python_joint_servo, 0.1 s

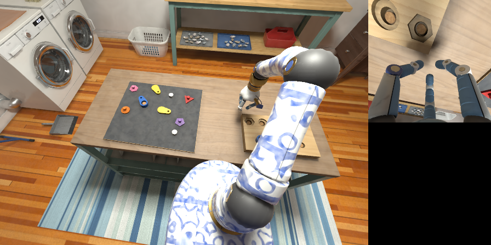R joints 19 45 12 91 -11 45 -84, 567 -101 85, 1 0 -100, 15 99 0, 29, tips 0 -23 146, 19 11 147, -20 12 146. Torso joints 543. Base. Camera 8 159 777, 52 6 -85, 12 -99 0
arm.servo_j([0.339, 0.791, 0.202, 1.584, -0.200, 0.779, -1.471])
arm.gripper.move(0.029)
arm.move_thumb(0.000, -0.023, 0.146)
arm.move_index(0.019, 0.011, 0.147)
arm.move_middle(-0.020, 0.012, 0.146)
torso.move(0.543)
base.move(0.000, 0.000, 0.000)

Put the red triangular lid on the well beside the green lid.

arm.servo_j([0.239, 0.807, 0.203, 1.562, -0.200, 0.785, -1.375])
arm.move_thumb(0.000, -0.022, 0.146)
arm.move_middle(-0.019, 0.011, 0.146)
